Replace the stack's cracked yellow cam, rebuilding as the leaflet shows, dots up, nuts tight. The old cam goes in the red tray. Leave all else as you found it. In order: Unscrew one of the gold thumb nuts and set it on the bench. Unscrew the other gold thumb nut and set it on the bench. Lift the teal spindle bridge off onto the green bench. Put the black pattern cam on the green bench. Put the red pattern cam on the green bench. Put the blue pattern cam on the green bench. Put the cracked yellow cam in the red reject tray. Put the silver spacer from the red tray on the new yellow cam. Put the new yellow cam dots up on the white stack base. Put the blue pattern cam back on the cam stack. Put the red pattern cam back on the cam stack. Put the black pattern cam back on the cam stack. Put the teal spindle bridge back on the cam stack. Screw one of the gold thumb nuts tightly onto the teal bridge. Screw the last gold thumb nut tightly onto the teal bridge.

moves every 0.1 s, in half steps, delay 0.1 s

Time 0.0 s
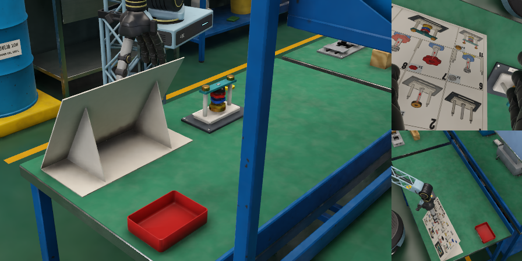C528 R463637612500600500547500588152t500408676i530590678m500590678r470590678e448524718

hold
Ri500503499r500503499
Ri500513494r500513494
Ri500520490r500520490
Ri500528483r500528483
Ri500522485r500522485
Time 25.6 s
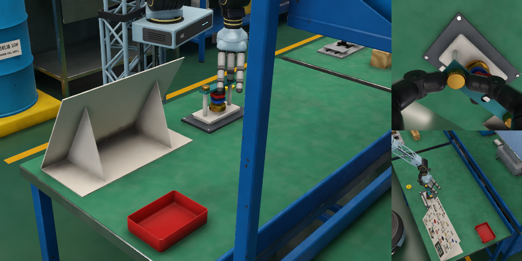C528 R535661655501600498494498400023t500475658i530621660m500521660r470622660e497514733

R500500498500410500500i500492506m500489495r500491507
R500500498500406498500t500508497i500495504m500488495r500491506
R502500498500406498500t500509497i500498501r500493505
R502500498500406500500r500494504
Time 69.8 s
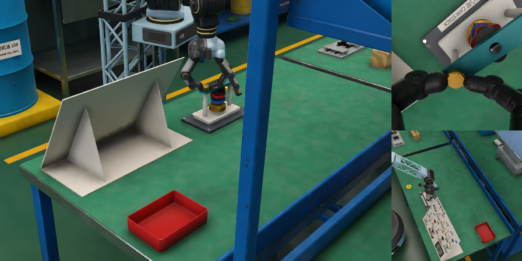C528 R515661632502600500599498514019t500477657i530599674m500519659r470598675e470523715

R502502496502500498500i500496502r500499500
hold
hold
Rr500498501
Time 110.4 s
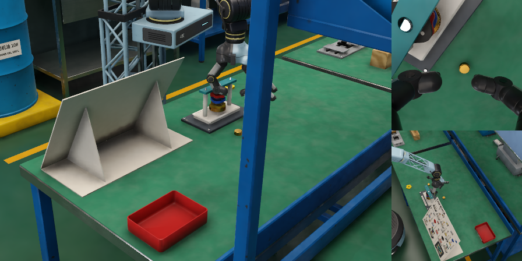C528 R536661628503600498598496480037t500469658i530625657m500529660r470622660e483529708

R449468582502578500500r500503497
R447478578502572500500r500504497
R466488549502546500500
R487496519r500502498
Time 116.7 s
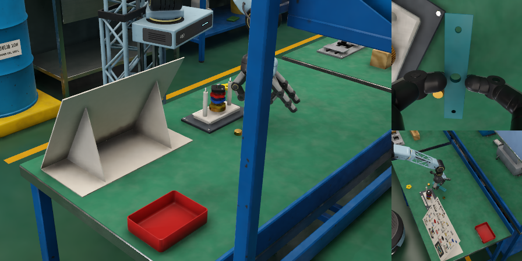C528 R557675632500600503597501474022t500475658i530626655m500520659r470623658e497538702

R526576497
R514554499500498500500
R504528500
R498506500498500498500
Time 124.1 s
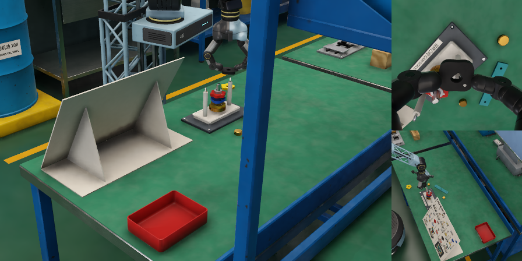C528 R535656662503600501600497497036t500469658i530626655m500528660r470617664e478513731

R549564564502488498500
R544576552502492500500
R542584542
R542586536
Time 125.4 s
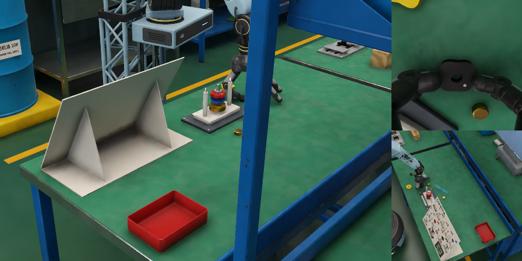C528 R552690680503600502600497503036t500469658i530626655m500528660r470617664e498525716

Rt500499500m500501500
hold
R500500500t500498500m500502500r500500501e492502494
R500494500t500498500m500502500r500501500e490500498
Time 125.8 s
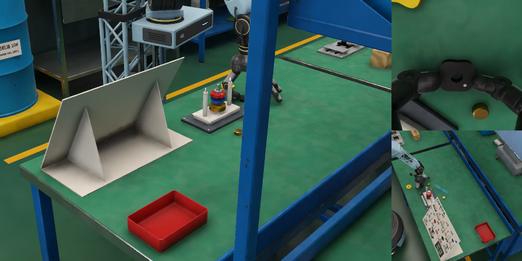C528 R552690680503600502600497503038t500468658i530626655m500529660r470617664e497525716

R500480500t500495500m500506500
R498464498i500499501r500503497
R485442481500504500500r500506495
R470426459500508500500r500506495
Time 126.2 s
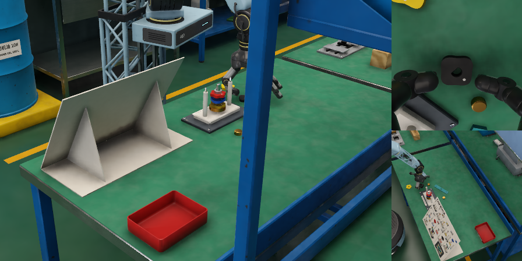C528 R552685680503600502600497503047t500464658i530626656m500534660r470618663e495524718

R460422444500512500500i500499501r500505496
R453426436500516500500
R449436428500518500500
R445442424500518502500r500501499
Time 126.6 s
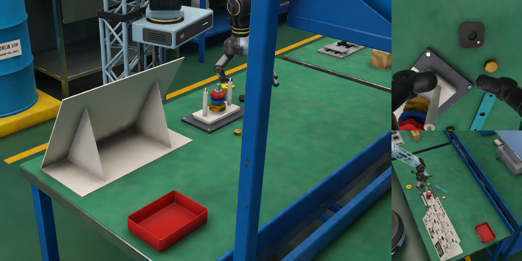C528 R543670668504600501600496493049t500463658i530625657m500535660r470624658e486518724

R443448420500518502500
R443452420500516502500
R439458421498516502500
R441462426498512502500r500502498
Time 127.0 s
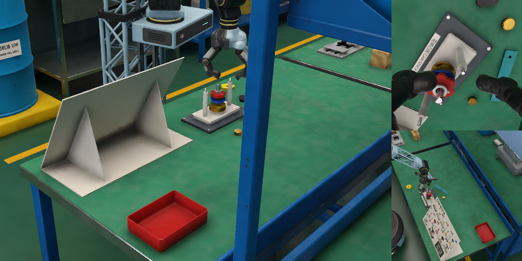C528 R532659652503600501598497481049t500463658i530625657m500535660r470623658e480517725

R462476454
R483490483500502500500
hold
hold
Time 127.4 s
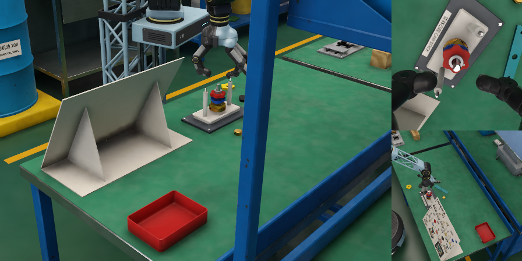C528 R525655644503600501597497477049t500463658i530625657m500535660r470623659e477517724

R500526500m500499500r500502498e499510484
R500554502r500503497e501518468
R500568502e504524462
R502560502e507522468
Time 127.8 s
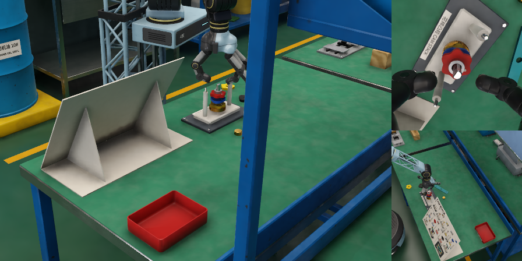C528 R525662644503600501597498477048t500463658i530625657m500534660r470622659e477519721

R500542502
R498526500
R500510500
hold
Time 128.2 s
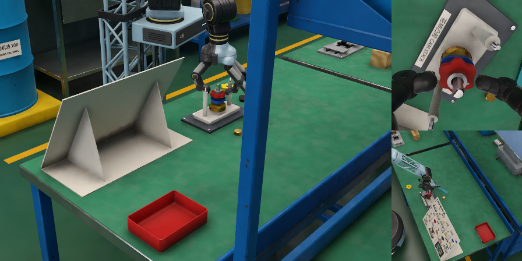C528 R525670644503600501597498477048t500463658i530625657m500534660r470622659e478522716

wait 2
Rt500501500m500499500r500502498
Rt500505500m500495500
Rt500508500m500492500
Rt500510500m500495500r500503497
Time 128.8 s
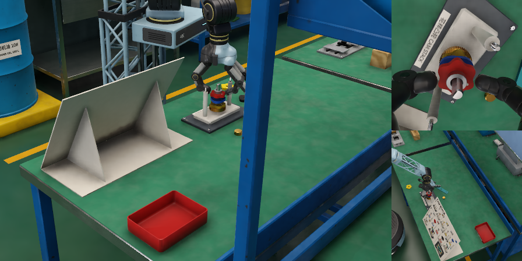C528 R525670644503600500597497477046t500464658i530625657m500533660r470622660e478523716

Rt500506500m500495500
R500502500t500503498i500499501m500494497r500503497
Rt500508495i500494505m500485493r500500499
Rt500513493i500493506m500477488r500496503
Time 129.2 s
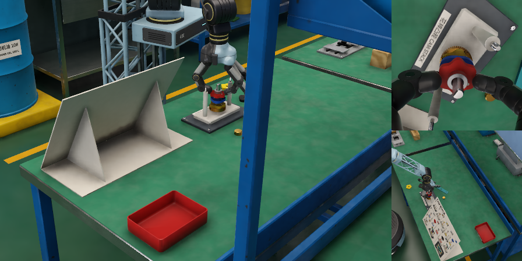C528 R525670644503600500597497477038t500469659i530625657m500530661r470621660e478522716

Rt500515493i500492506m500475488r500494505
Ri500492506r500494504
R500500500i500492506r500496503
R500496500i500492505r500496502
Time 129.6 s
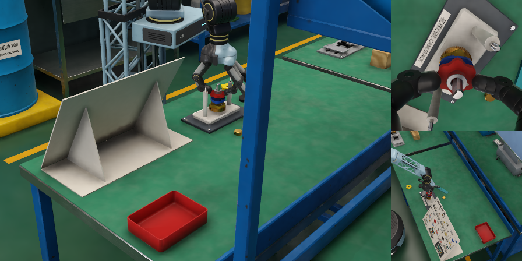C528 R525670644503600500597498477038t500468659i530616664m500529660r470613667e478523716

R500492500t500516492i500492505r500495503
R500484500i500492505
R500476500i500492505r500494504
R500462500i500492505r500494503
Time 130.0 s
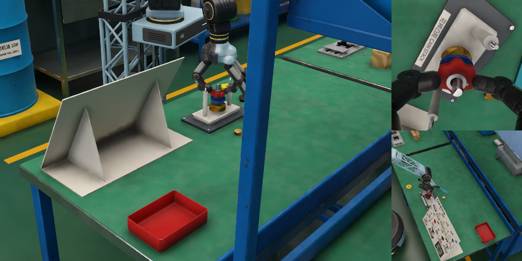C528 R525669644503600500597498477038t500468659i530606670m500529660r470607670e478522716

R500452500i500492504
R500446500
R500448500r500496502
R500466500i500498501r500495502
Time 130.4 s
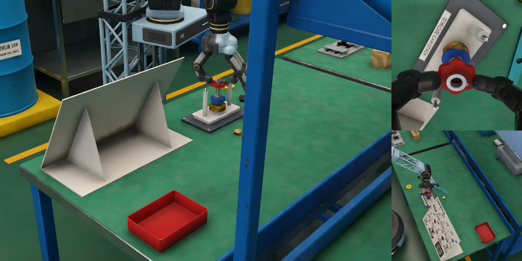C528 R525660644503600500597497477038t500468659i530597675m500529660r470601674e477518722

hold
hold
Ri500499500r500498501
Ri500508496r500509496
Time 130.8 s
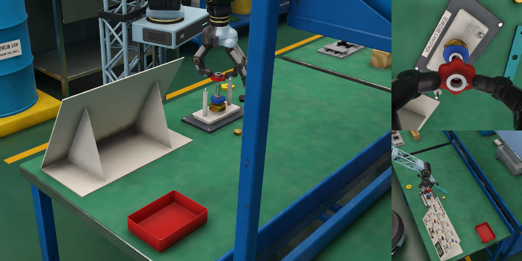C528 R525656644503600500597497477038t500468659i530595676m500529660r470596676e476517724

Ri500513493r500513493
Ri500513493r500513492
Ri500513492r500513492
Ri500513491r500513491
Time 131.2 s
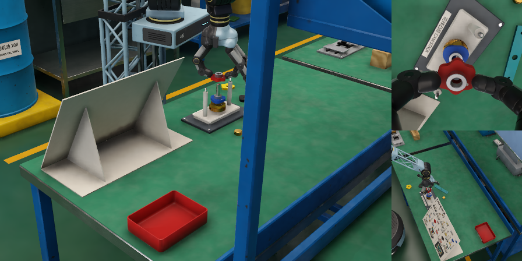C528 R525656644503600500597498477038t500468659i530606671m500529660r470607670e476517724

Ri500512491r500512491
Ri500512490r500510491
Ri500509493r500508493
hold
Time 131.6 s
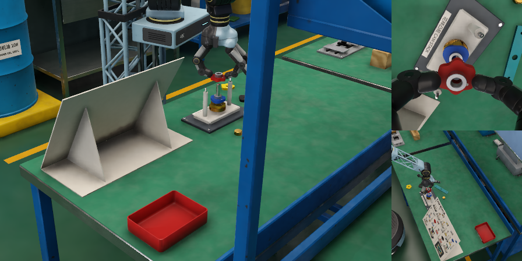C528 R525656644503600500597497477038t500468659i530620661m500529660r470621660e476517724

hold
R504502462500494500500
R509506424500486502500
R512518401502486502500
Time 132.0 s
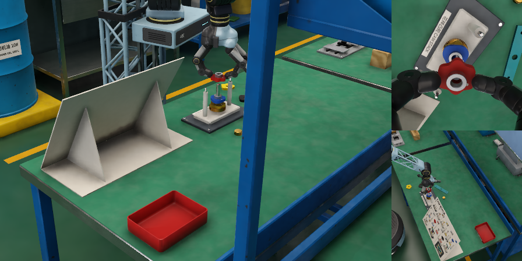C528 R525655642503600500598497479038t500468659i530626656m500529660r470626655e476518722

R514528405500490500500
R510540415500496500500
R507554422498502500500
R505566426498506500500e507566432
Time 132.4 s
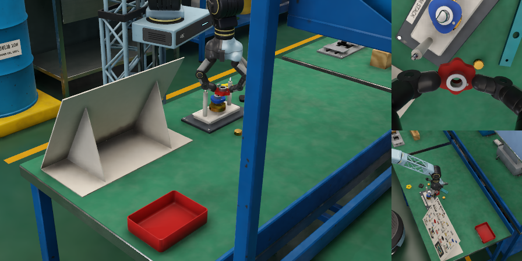C528 R528661623502600502599498486038t500468659i530626656m500529660r470626655e478530707

R503568432498506500500
R497574438498508500500
R500578444498508500500
R498580452498508500500
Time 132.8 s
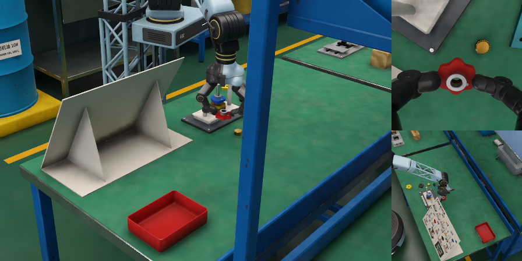C528 R528675608502600502598499482038t500468659i530626656m500529660r470626655e480544693

R498576460498508500500
R499554476
R500530492
R500508500
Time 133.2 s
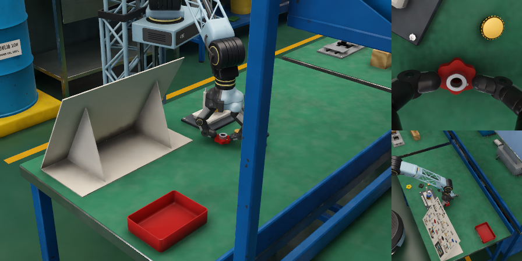C528 R528690600501600503597499477038t500468659i530626656m500529660r470626655e483556684

hold
hold
Rt500512494m500481492
Rt500504498m500493498
Rt500499500m500500501
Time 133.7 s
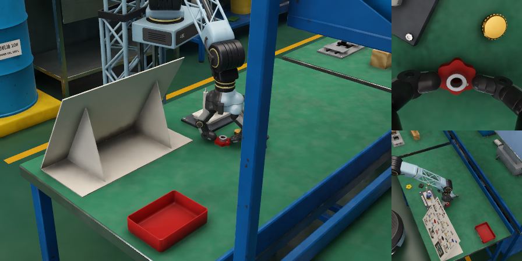C528 R528691600502600501597499477039t500467659i530626656m500530661r470626655e483556684

Rm500501500
R500500500t500499500
R500496500t500498500m500502500
R500482500t500496500m500504500
R500466502t500494501m500506501
R500448506500502500500t500496501i500499501r500499501
R499438514500506500500
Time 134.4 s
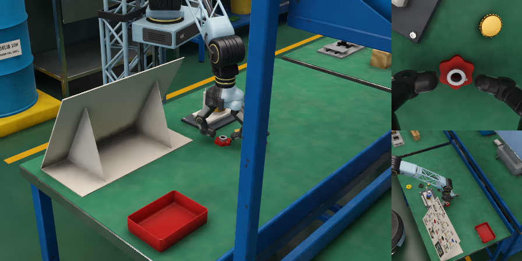C528 R528686600502600501597499477048t500463659i530626656m500534661r470626655e483554685

R499426532500510500500
R498420548500514500500r500499501
R501418562500516500500
R499426570500518500500
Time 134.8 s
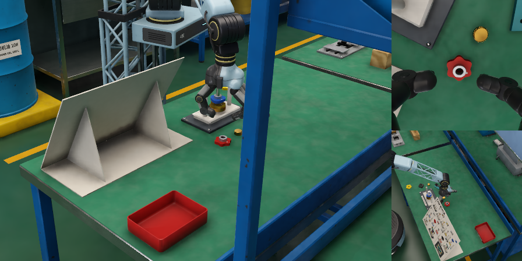C528 R528671607502600500595498469051t500462660i530625657m500536661r470625656e482543693

R499436580500518500500
R498446586502520500500e491434572
R494458592502528500500e493438572
R490472597502538500500
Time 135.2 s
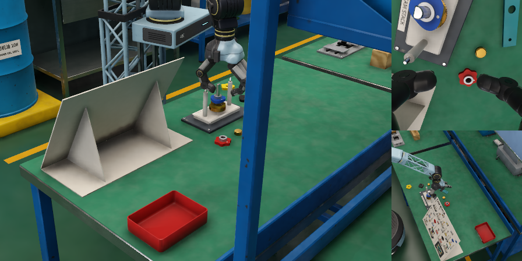C528 R528659624502600499590498456051t500462660i530625657m500536661r470625657e481528709

R488482601502542500500
R486490595502540500500
R487496561502526500500
hold
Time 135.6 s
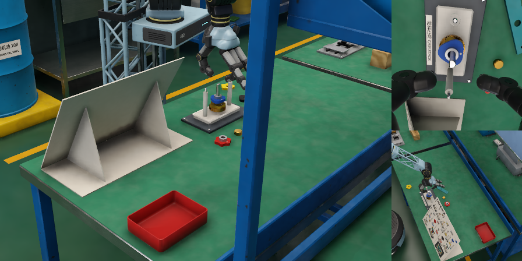C528 R525655643502600498574497433051t500462660i530625657m500536661r470625657e482517725

R500502500502502502500
hold
hold
R500530500
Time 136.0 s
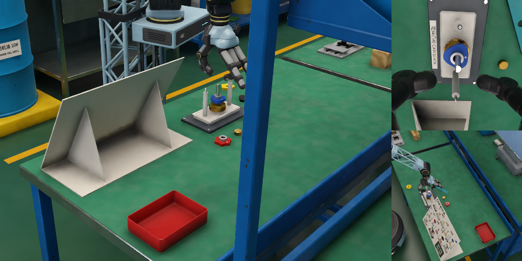C528 R525655644501600499573498431051t500462660i530625657m500536661r470625657e482516727

R498564500
R500588502
R500582502500500498500
R500560504
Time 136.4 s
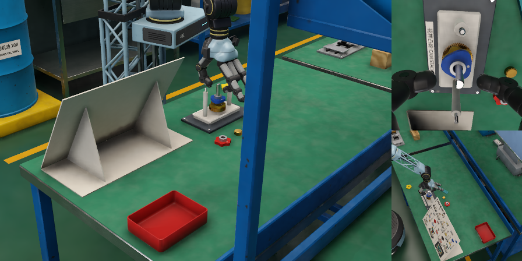C528 R524668644501600500573499431051t500462660i530625657m500536661r470625657e484519721

R500534500
R500512500
hold
hold
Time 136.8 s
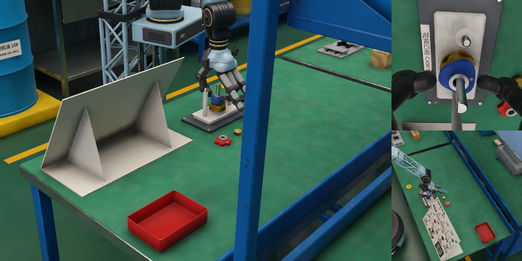C528 R524675645502600500573498431051t500462660i530625657m500536661r470625657e485523716

R500500500
Rt500502498m500498499
Rt500505498m500494499
R500502500
hold
Rm500499500
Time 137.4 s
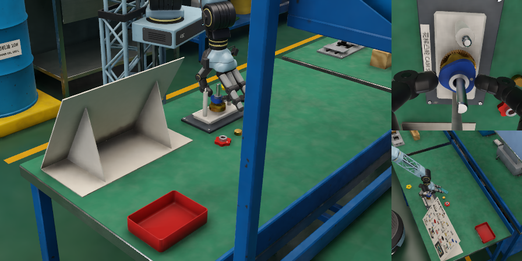C528 R524675645502600499573498431043t500465658i530625657m500532661r470625657e485523716

Rt500500501i500499501m500495498r500499501
Ri500498502m500494498r500496504
Rt500503499i500497503m500491498r500494505
Ri500497503r500495504
R498498502i500497502m500494499r500498502
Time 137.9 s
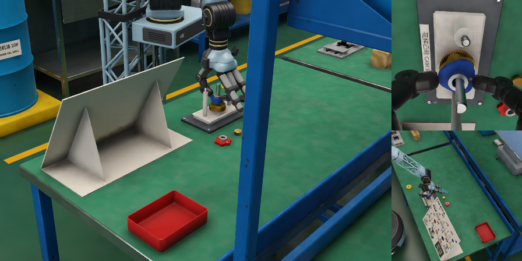C528 R525675644502600499573498431041t500466658i530623659m500530660r470620661e485523716

R498494502r500498502
R498486502i500499500m500493498r500497502
R500478500t500503499i500502498m500492497r500499500
R500464500t500504498i500503497m500490496r500501499
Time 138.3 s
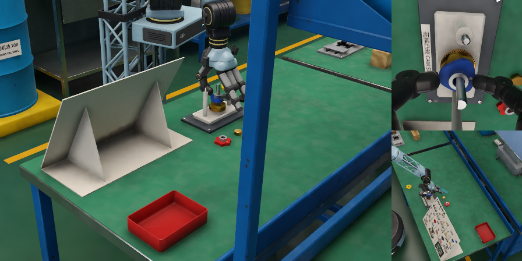C528 R524673644502600499573498431040t500467658i530615665m500530661r470617664e484522717

R500452500t500505498i500504497r500497502
R500446500i500504497m500489496r500495504
R500446500t500506498i500503497m500488496r500494504
R500448500i500501499m500487495r500496503
